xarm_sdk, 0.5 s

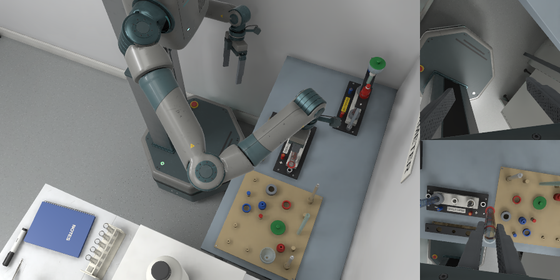R 582 -221 1062, 0 -1 -100, 1 -100 1, 21. L 200 116 837, 3 -38 -92, 71 -64 29, 128. Base. Camera 635 -850 2309, -24 38 -89, 91 41 -6
right.set_servo_cartesian([581.9, -221.0, 1061.6, 179.6, 0.0, 0.4])
right.set_gripper_position(138)
left.set_servo_cartesian([199.6, 116.1, 837.1, 162.4, 14.6, 43.1])
left.set_gripper_position(850)
base.move(0.0, 0.0, 0.0)

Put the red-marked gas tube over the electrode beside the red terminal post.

right.set_servo_cartesian([578.8, -148.2, 1048.9, 179.9, 0.3, 0.4])
right.set_gripper_position(0)
left.set_servo_cartesian([199.7, 116.7, 836.9, 162.4, 14.7, 43.1])
